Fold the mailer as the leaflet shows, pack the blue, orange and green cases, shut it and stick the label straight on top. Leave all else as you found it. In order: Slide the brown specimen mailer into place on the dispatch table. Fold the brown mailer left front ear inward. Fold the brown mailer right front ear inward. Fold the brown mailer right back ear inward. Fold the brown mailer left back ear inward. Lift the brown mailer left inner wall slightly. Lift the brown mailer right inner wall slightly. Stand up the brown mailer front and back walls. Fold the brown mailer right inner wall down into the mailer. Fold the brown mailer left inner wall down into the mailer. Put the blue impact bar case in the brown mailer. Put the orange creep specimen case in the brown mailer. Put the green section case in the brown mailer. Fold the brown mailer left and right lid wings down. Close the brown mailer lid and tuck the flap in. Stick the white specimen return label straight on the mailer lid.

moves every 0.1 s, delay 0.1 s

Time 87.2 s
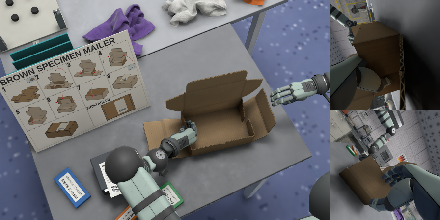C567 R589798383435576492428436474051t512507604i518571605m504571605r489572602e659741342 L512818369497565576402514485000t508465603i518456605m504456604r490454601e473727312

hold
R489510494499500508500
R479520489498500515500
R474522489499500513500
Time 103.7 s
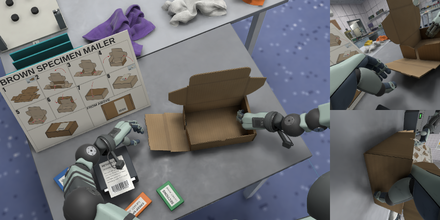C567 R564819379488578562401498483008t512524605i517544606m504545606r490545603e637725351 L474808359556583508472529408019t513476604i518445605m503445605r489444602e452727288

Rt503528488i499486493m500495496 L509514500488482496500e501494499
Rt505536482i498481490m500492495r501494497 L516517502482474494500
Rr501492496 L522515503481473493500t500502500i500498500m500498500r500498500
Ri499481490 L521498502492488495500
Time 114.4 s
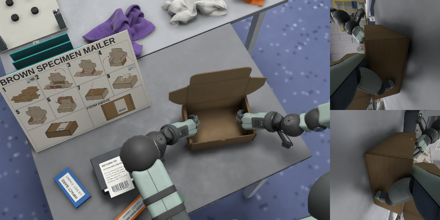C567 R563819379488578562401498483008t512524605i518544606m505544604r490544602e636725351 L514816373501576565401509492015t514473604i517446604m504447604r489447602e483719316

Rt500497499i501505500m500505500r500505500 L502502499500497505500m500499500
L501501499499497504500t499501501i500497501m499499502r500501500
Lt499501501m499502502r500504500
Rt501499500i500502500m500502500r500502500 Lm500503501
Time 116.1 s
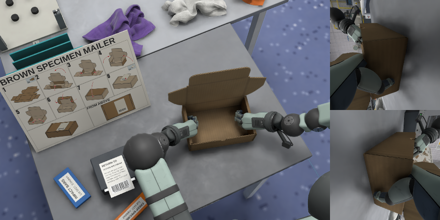C567 R563819379488578562401498483015t512524605i518552605m503552605r490552602e636725351 L513817372497576565401505489004t513469603i517452603m504452604r489452601e484718317

Rt500507498 L503502500t503477489i500507498m500504498
L503504500t503479491i500505498r500504499
Rt501508498 L502506500500500499500t502481492i500504498m499503499
L501508499t503482493
L500509499499500501500t503483493i500503499m500502499
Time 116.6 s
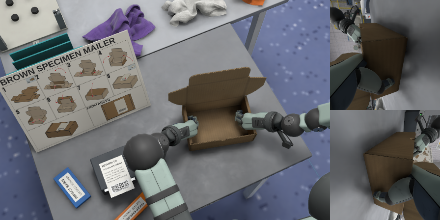C567 R564819379488578562401498484015t512524605i518552605m503552605r490552602e636725351 L513818373497576565401505489004t512469603i517452603m504452604r489452601e484719317

Rt501509498 L500511499499499502500t503487495i500502499r501503499
L499512499t501496499i500501500m500501500r500501500
Rt501509497 L499513499500499501500t500501500i500501500m500500501r500499500
L499513499500499502500t501501500i500499500m500499500
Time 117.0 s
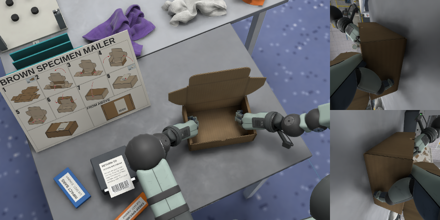C567 R564819379488578562401498484015t513525605i518552605m503552605r490552602e636725352 L513818372495577564401504487006t511470603i518451603m503451604r489451602e485719318

Rt501509497 L498512499500499502500r500499500
L497512499t501500500i500498500m500498500r500499500
Rt501510498 L497512499501499502500t501502500i500497500m500497500r500497500
L497513499i500498500
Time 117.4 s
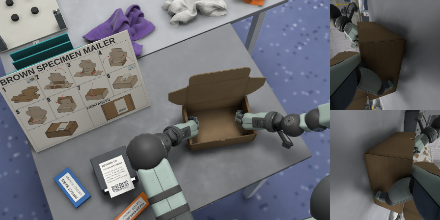C567 R564819379489578562401498484015t513525604i518552605m503552605r490552602e636725352 L513819372494578563401503486009t511472603i518450603m503450604r489450602e486719318

Lt501502500i500499500
Rt501510497 L497514499t501503501i500499501m500498501r500497500
L496515500m500498501r500497500
Li500498502m500498501
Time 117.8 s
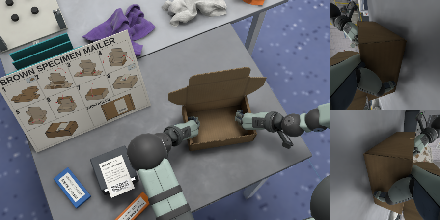C567 R564819379489578562401499484014t513525605i518552605m503552605r490552602e636725352 L513819372493578562401503485014t512474604i518448604m503447605r489447602e486719318

Lt500501500i500498501m500498500
Rt500511497 Lt500501500
Li500499500
R499504499t501509497i500501500m500502500r500502500 L496513499t500502500i500498500m500498500r500498500
R499502499t501505498i500505500m500505500r500506500 L496506499t500505500i500494500m500495500r500494500
R499499499t501501498i500508500m500509500r500509500 L496498499t500507500i500493500m500494500r500493500
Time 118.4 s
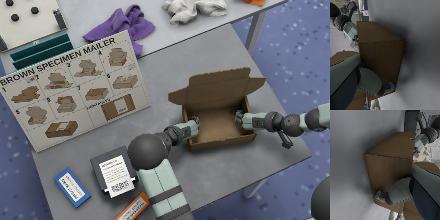C567 R564819379489578562401499484014t512525605i518552605m503552605r490552602e636725352 L513820372493579561401503485019t512476604i518445605m503445605r489445602e486719318

R500495498t500499498i500508500m500508500r500508500 L497493499
R500489496t500498499 L499488497
R501477492t500496499 L501478491
R503467487t500494501 L503468486
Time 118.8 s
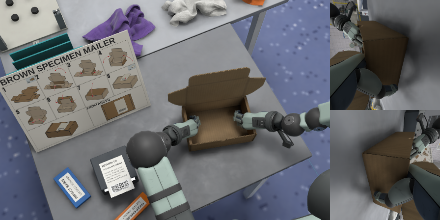C567 R563817379488577562401499483024t513524603i518561605m503561605r490561602e637723351 L512817372492578563401502485031t512483604i518439605m503439605r489438602e486715317

R504464485e513475489 L503463484
R504463486500501501500t500495502i500501500m500501500r500501500e515475486 L502464485500500500500t500502500i500498500m500498500r500498500
R507461492495505504500t500493501i500505500m500505500r500505500 L499469490495497497500t500505500i500495500m500494500r500495500
R513462497490509507500t500492501i500507500m500507500r500507500 L494474495489493493500t500509500i500491500m500491500r500492500
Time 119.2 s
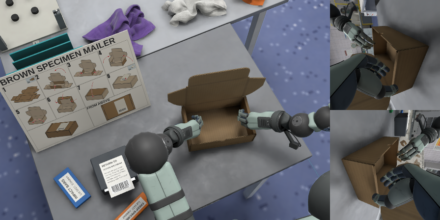C567 R565802373488577563401498483031t513518604i518562605m503562605r490562602e643712346 L513802366492577564401502485032t512483604i518438605m503438605r489438602e487701311

R526471500488511509500 L486481498487491492500t500511500i500489500m500489500r500489500
R537483500487512509500t500496500 L478489498487491492500t500512500i500489500m500489500r500488500
R544492500487512509500 L474493499487492492500t501512500i500489500m500489500r500489500
R542498499488510508500 L472496499486492492500t501510500i500491500m500491500r500491500
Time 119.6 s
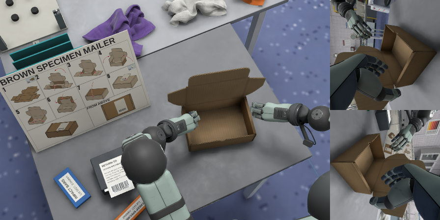C567 R575790373487585552401484500045t513511605i518568605m503568606r490568602e658706335 L508794365494587549404508473055t512494604i518427605m503427605r489426602e486694305

R526500498493506505500 L472497499487491492500
L473497499488491492500
L482499499492495495500
hold
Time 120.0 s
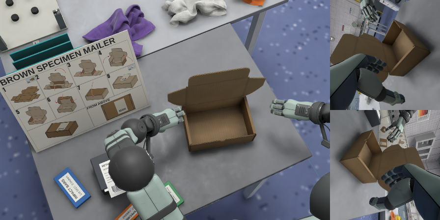C567 R586790372484589543403477511046t513510605i518568605m503568605r490569602e670710326 L496793364500595530410513459073t513504604i518418605m503418605r489418602e479696302

hold
R501500499
B499500500
B492504498
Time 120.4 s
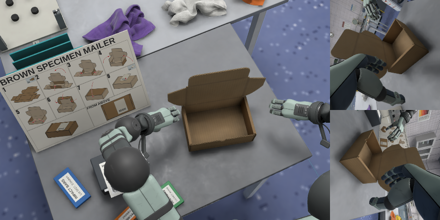C567 R586790372484589543403477511046t513510605i518568605m503569605r490569602e669710326 L495793364501596527410513458074t513504604i518418605m503418605r489418602e478696301

B479511496
R499498496500500500500 B465519494
B456523492
B453525492
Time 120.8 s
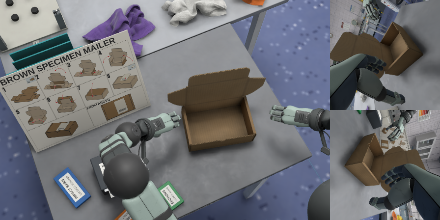C567 R586791364484589543403477513046t513510605i518568605m503569605r490569602e668710316 L494793358501596527410512459074t513504604i518418605m503418605r489417602e477696293

B457523492
B467517494
R501503505 B482509496
hold
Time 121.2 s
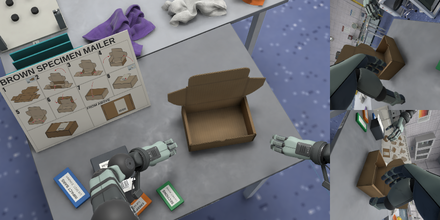C567 R583789341486589544404477515046t513510605i518568605m503569605r490569602e665710294 L492792337502596528409513461074t513504604i518418605m503418605r489417602e473696276

hold
L501500502
hold
hold
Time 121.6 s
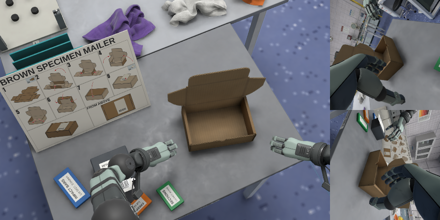C567 R584791343486589543404477515046t513510605i518568605m503569605r490569602e665710293 L492794338502596527409513461074t513504604i518418605m503418605r489417602e473697275

hold
hold
hold
hold
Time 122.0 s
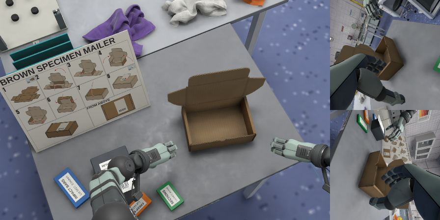C567 R583790341486589544404477515046t513510605i518568605m503569605r490569602e665710293 L492793337502596528409513461074t513504604i518418605m503418605r489417602e473696275

hold
L477501493498497499500t500502500i500498500m500497500r500498500
L454504488495495499500
L444506486494494499500m500498500
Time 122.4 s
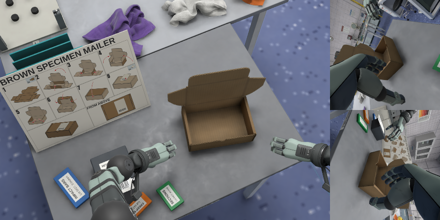C567 R584790341485589543404477515046t513510605i518568605m503569605r490569602e665710293 L489793336501596526410513459074t513504604i518417605m503418605r489417602e471697274

L444505487494493498500
L445505486494493498500
L445505486494493499500
L445505487495494499500
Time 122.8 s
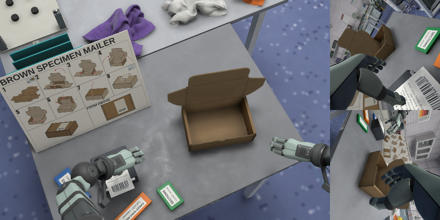C567 R583790341486589543404477515046t513510605i518568605m503569605r490569602e665710293 L465796331502598518414511450078t513506604i518416605m503416605r489416602e460703268

L446505487495494499500
L446505487494493499500
L445505487494493499500
L446505487495494499500
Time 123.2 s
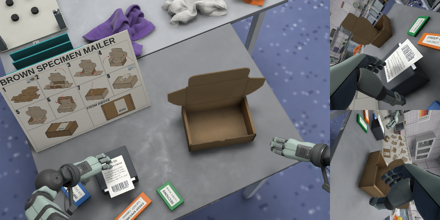C567 R583790341486589543404477515046t513510605i518568605m503569605r490569602e665710293 L441798325502600509419507441078t513506604i518416605m503416605r489416602e450714262

L449504487495494499500
L467502491497495500500
L488500496
L501498500500500501500
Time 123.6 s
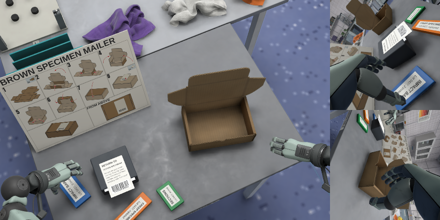C567 R583790341486589543404477515046t513510605i518568605m503569605r490569602e665710293 L421801320503600502425504434078t513506604i518416605m503416605r489416602e442730257

hold
L502501500
L500516500500501500500
L500532501
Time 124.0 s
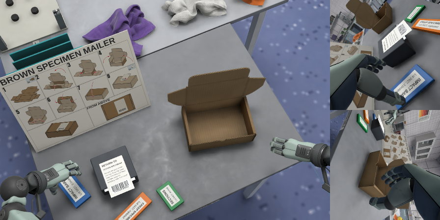C567 R583790341486589543404477515046t513510605i518568605m503569605r490569602e665710293 L421801321503600502425504434078t513506604i518416605m503416605r489416602e442733257

L500540500500501500500
L500539500
L501530499
L501518498t500496500i500502500m500502500r500502500
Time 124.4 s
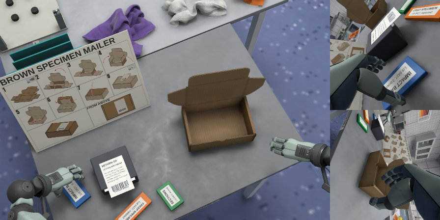C567 R583790341486589543404477515046t513510605i518568605m503569605r490569602e665710293 L420818321503600502424504435078t513506604i518416605m503416605r489416602e444747259

L502509499t500493500i500505500m500505500r500506500
L502504499t500490500i500508500m500508500r500509500
Lt500489500i500510500m500510500r500511500
L501500499t499488500i500511500m500511500r500511500
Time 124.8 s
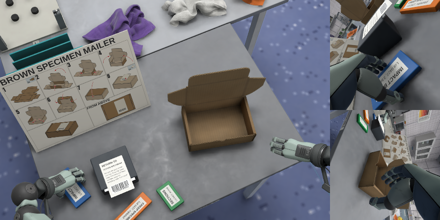C567 R583790341486589543404477515046t513510605i518568605m503569605r490569602e665710293 L420822321503600502424504436068t513501604i518421606m503420605r489421602e445750259

Lt500492500i500511500m500511500r500505500
Lt500498500i500499500m500505500r500499500
Lt500484500i500504500m500501500r501502500
Lt501469496i499512499m500504499r501504500
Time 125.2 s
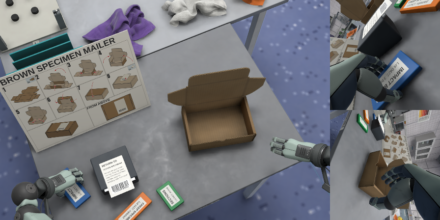C567 R583790341486589543404477515046t513510605i518568605m503569605r490569602e665710293 L420822321503600502424503436056t513497604i518428606m503429606r489428602e445750260

Lt502459491i499520497m500509498r501505500
Lr500505500
L502499499i500521497m501512498r500506500
L502495499
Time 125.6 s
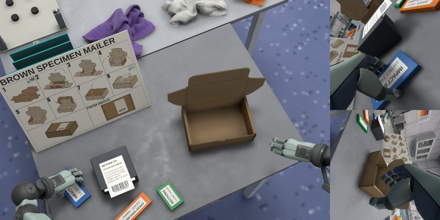C567 R583790341486589543404477515046t513510605i518568605m503569605r490569602e665710293 L420822321502600502424503435053t514494605i517428605m503428605r489428602e445750259

L502486499
L501467499
L503451499
L512448502
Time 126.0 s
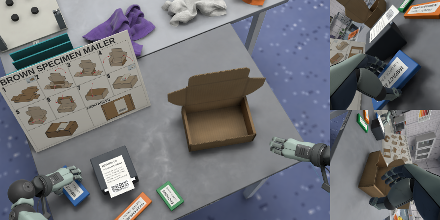C567 R583790341486589543404477515046t513510605i518568605m503569605r490569602e665710293 L420813321503600502424504435053t514494605i518428605m504428605r489428602e443744259

L523455508
L537472515500494500500
L548487520499487500500
L551495521499483500500e527453517
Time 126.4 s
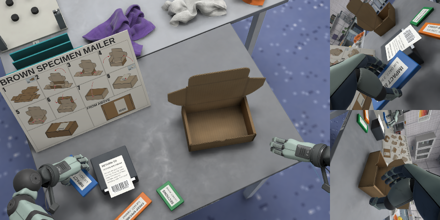C567 R583790341486589543404477515046t513510605i518568605m503569605r490569602e665710293 L431798326503600502428504431053t514494605i518428605m504428605r489428602e446723261

L552498521499481500500
L552499520499481500500
L551499520499482500500
L551499521500482500500
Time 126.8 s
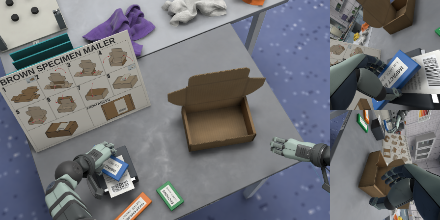C567 R583790341486589543404477515046t513510605i518568605m503569605r490569602e665710293 L453798335502600501450502414053t514494605i518428605m504428605r489428602e458704268

L552498522500481501500
L551498521499481501500
L551498521499482500500t500462490
L551498522500482500500
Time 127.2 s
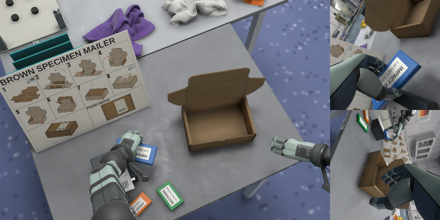C567 R584790341486589543404477515046t513510605i518568605m503569605r490569602e665710293 L478798346501600501479501402053t514494605i518428605m504428605r489428602e477695277

L551498522500481500500
L550499521500481500500
L550499522500482500500
L550498522499485500500
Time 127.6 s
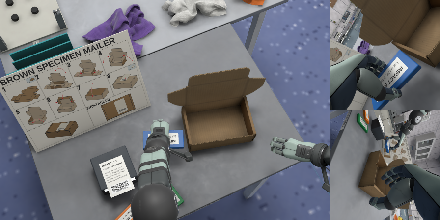C567 R584790341486589543404477515046t513510605i518568605m503569605r490569602e665710293 L497798354500600501502501400053t513493605i518428605m504428605r489428602e492694282

L550498522500488500500
L549498521500493500500
L549498521e527519511
L549500521e518525513
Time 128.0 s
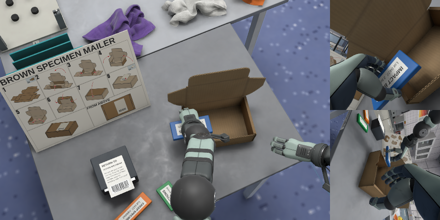C567 R584790341486589543404477515046t513510605i518568605m503569605r490569602e665710293 L519797364500600500517500401053t513493605i518428605m504428605r489428602e510699287

L546504520e514532515
L538519517e511541516
L528535512e508551517
L514547506e505551513
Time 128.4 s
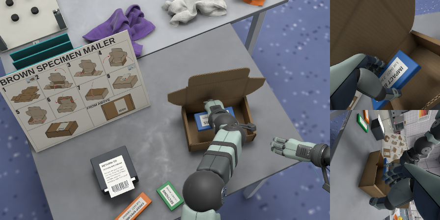C567 R584790341486589543404477515046t513510605i518568605m503569605r490569602e665710293 L538803372500600499517499401053t513493605i518428605m504428605r489428602e517712293

L503549501e504545508
L499535499e503532504
L499517498t501471495i500516499m500509499r500504500
L499504499t500490500i500505500m500503500r500501500
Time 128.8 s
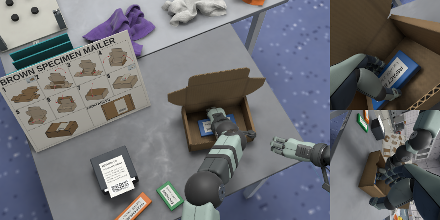C567 R584790342486589543404477515046t513510605i518568605m503569605r490569602e665710293 L541821373500600500516500401053t513493605i518428605m504428605r489428602e519730297

Lt500501500i500499500m500499500r500499500
hold
Li500499500m500499500r500499500
Lt500500499i500499500m500499500r500499500
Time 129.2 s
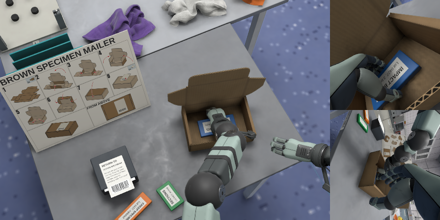C567 R584790341486589543404477515046t513510605i518568605m503569605r490569602e665710293 L541821373500600500516500401057t513496605i518426605m503427605r489427602e519731297

Lt500502500i500497500m500496500r500497500
Lt500506500i500493500m500492500r500493500
Lt500509500i500491500m500488500r500490500
Lt500508500i500490500m500485500r500490500
Li500494500m500487499
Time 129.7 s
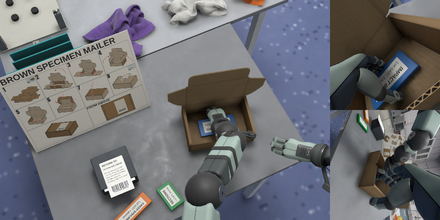C567 R584790341486589543404477515046t513510605i518568605m503569605r490569602e665710293 L541821373500600500516500401069t513501604i518420606m503420605r489420602e519731297

Lt500501500i500499500m500491499r500498500
Li500502500m500500499r500501500
Li500502500m500506500
Li500497499m500508501
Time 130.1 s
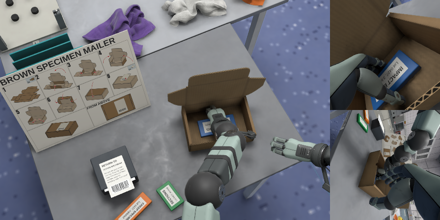C567 R584790341486589543404477515046t513510605i518568605m503569605r490569602e665710293 L541822373500600500516500401080t513506604i518418606m503409604r489415602e519731297

Li500495498m500506501
Li500496498
Li500498499
hold
L499499498m500501500
L498499498
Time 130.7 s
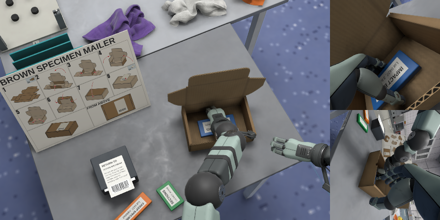C567 R584790341486589543404477515046t513510605i518568605m503569605r490569602e665710293 L541821373500600500516500401076t513505604i518418606m503415605r489416602e519731297

hold
hold
hold
L499497498
L499491498
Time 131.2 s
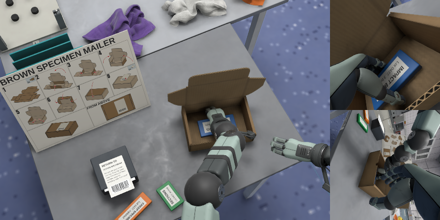C567 R584790341486589543404477515046t513510605i518568605m503569605r490569602e665710293 L540821373500600500516500401075t513505604i518419607m503416605r489416602e519731297

L499476498
L500462498
L500455498
L497456497
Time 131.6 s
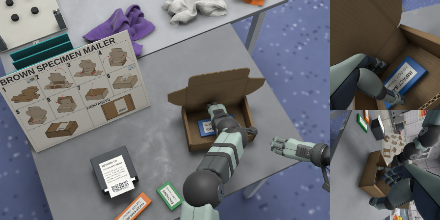C567 R584790341486589543404477515046t513510605i518568605m503569605r490569602e665710293 L540808373500600500516500401075t513505604i517419607m503416605r489416602e517720296

L486465492
L474477484500499500500t500497500i500495499m500502500r500501500
L466490473500496500500t500494500i500499499m500505500r500504500
L463497463500492500500i500503499
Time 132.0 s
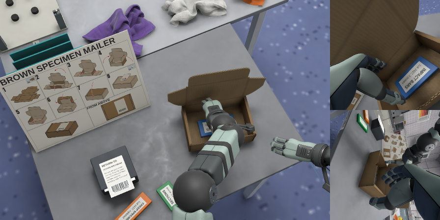C567 R584790341485589543404477515046t513510605i518568605m503569605r490569602e665710293 L533797369500600500518500402074t513504604i517418606m503417605r489416602e512710293

L463501458501490500500t500496500i500505499m500505500r500504500
L463502457501490500500t500491501i500499500m500502500r500504500
L462502457500490500500t499499500i500495499r500501500
L462502457500490500500i500499499m500501500r500502500
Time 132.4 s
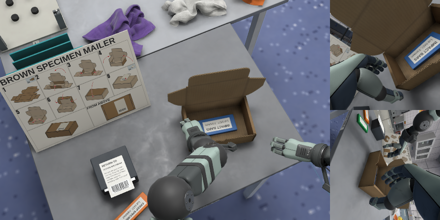C567 R584790341486589543404477515046t513510605i518568605m503569605r490569602e665710293 L515798350500600501533501406063t513496605i517418606m503422605r489421602e496698286

L462502457500490501500i500500499e475490487
L462502457500489501500i500504499
L462502458500489500500i500501499
L463502458500490500500t500498500i501500500m500501500
